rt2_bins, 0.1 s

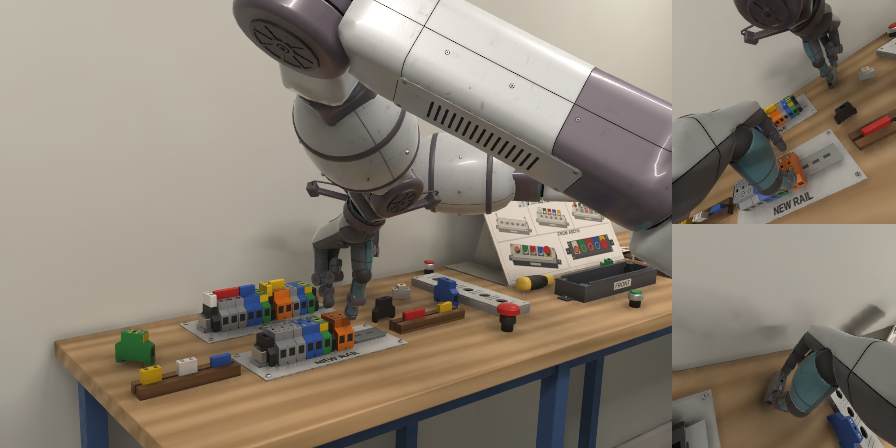R 995 121 52, 3 -2 -100, 78 -63 4, 18, tips 21 30 153, 23 82 155, 8 55 80. L 775 294 75, 4 2 -100, -98 -19 -4, 24, tips 21 -26 153, 23 -84 155, 9 -56 79. Camera -262 860 451, 86 -46 -20, -47 -88 2

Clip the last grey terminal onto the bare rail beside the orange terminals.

0 128 128 128 128 128 128 247 128 128 128 128 128 128 128 128 128 131 142 138 128 128 138 178 128 131 128 128 125 128 128 129 131
